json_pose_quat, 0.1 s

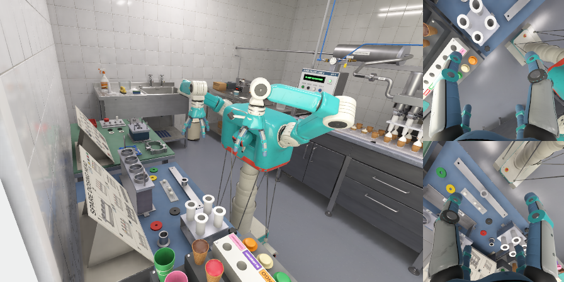R 415 -32 356, 0 0 -100, 0 100 0, 126, tips 0 -73 123, 72 0 123, 0 72 123, -72 0 123. L 387 322 418, 0 0 -100, 0 -100 0, 126, tips 0 73 123, 73 0 123, 0 -73 123, -73 0 123. Base. Camera 941 827 736, -54 -74 -39, -82 56 8
{"right": {"position": [0.415, -0.032, 0.356], "rotation": [0.000, 0.000, 1.000, 0.000], "gripper": 0.126, "thumb": [0.000, -0.073, 0.123], "index": [0.072, 0.000, 0.123], "middle": [0.000, 0.072, 0.123], "ring": [-0.072, 0.000, 0.123]}, "left": {"position": [0.387, 0.322, 0.418], "rotation": [0.000, -1.000, 0.000, 0.000], "gripper": 0.126, "thumb": [0.000, 0.073, 0.123], "index": [0.073, 0.000, 0.123], "middle": [0.000, -0.073, 0.123], "ring": [-0.073, 0.000, 0.123]}, "base": [0.000, 0.000, 0.000]}

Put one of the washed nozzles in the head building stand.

{"right": {"position": [0.416, -0.030, 0.356]}, "left": {"position": [0.388, 0.323, 0.417], "rotation": [0.000, -1.000, 0.000, 0.001]}, "base": [0.027, 0.000, 0.070]}
